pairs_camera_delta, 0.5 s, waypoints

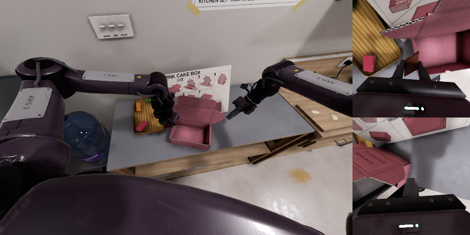R 283 -3 631, -48 60 64, 84 12 52, 0. L -39 33 639, 8 43 90, 90 36 -25, 34. Base. Head 13 54. Camera 656, 0 -58 -82

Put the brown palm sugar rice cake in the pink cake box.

R: position x=+1 y=+0 z=+0 rotation rx=+0.0 ry=+0.0 rz=+0.0 | L: position x=+135 y=+8 z=-2 rotation rx=+0.9 ry=-5.4 rz=-9.2 grip=-3 | base forward=+0 left=+0 turn_left=+0.0
